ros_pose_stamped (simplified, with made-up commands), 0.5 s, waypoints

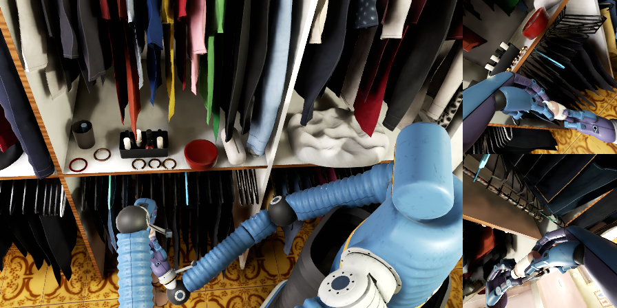R 653 318 786, 32 -4 95, 94 -12 -32, 34, tips 15 18 145, 24 67 143, 6 67 143, -9 35 57. L 653 319 865, 4 -2 -100, -56 83 -4, 22, tips 15 -22 144, 24 -59 142, 7 -60 142, -9 -36 57. Camera 115 751 2058, 34 -55 -77, -79 -61 9
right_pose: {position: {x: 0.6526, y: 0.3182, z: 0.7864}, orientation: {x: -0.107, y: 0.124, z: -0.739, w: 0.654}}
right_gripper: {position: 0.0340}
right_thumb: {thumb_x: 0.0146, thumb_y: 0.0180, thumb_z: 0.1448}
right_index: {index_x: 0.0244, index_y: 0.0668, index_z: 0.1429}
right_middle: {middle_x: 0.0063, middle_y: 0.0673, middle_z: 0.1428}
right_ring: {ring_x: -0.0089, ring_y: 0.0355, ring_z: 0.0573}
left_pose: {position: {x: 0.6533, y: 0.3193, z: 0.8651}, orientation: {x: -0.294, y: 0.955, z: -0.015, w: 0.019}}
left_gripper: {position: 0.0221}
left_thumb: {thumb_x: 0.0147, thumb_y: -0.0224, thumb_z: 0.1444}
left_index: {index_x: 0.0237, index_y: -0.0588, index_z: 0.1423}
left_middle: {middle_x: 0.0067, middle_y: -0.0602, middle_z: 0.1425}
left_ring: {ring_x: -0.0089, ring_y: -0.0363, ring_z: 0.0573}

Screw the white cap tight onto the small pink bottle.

right_pose: {position: {x: 0.6526, y: 0.3182, z: 0.7876}, orientation: {x: -0.107, y: 0.124, z: -0.739, w: 0.653}}
right_gripper: {position: 0.0189}
right_thumb: {thumb_x: 0.0169, thumb_y: 0.0399, thumb_z: 0.1443}
right_index: {index_x: 0.0217, index_y: 0.0507, index_z: 0.1373}
right_middle: {middle_x: 0.0060, middle_y: 0.0532, middle_z: 0.1371}
right_ring: {ring_x: -0.0088, ring_y: 0.0346, ring_z: 0.0578}
left_pose: {position: {x: 0.6553, y: 0.3187, z: 0.8637}, orientation: {x: 0.115, y: 0.993, z: -0.011, w: 0.024}}
left_gripper: {position: 0.0070}
left_thumb: {thumb_x: 0.0153, thumb_y: -0.0350, thumb_z: 0.1444}
left_index: {index_x: 0.0227, index_y: -0.0537, index_z: 0.1408}
left_middle: {middle_x: 0.0058, middle_y: -0.0524, middle_z: 0.1392}
left_ring: {ring_x: -0.0088, ring_y: -0.0358, ring_z: 0.0577}
